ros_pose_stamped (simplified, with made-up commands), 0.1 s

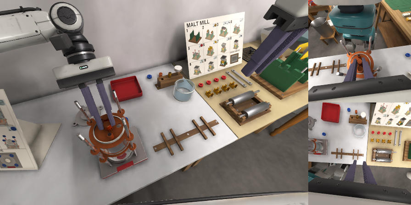R 403 -279 319, 13 4 -99, 26 -96 0, 24. L 337 114 207, -61 -22 -77, -34 94 0, 20. Base. Head -4 51. Camera 146 -5 522, 63 -4 -78, -7 -100 0
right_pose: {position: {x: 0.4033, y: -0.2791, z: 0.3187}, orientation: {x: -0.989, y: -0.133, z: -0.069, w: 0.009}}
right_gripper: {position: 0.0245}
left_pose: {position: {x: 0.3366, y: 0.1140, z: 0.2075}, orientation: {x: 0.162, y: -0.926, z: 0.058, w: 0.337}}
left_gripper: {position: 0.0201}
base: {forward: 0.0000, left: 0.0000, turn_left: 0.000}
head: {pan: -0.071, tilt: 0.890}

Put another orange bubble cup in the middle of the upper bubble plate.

right_pose: {position: {x: 0.4031, y: -0.2793, z: 0.3186}, orientation: {x: -0.989, y: -0.133, z: -0.069, w: 0.009}}
left_pose: {position: {x: 0.3376, y: 0.1139, z: 0.2053}, orientation: {x: 0.162, y: -0.926, z: 0.058, w: 0.337}}
left_gripper: {position: 0.0141}
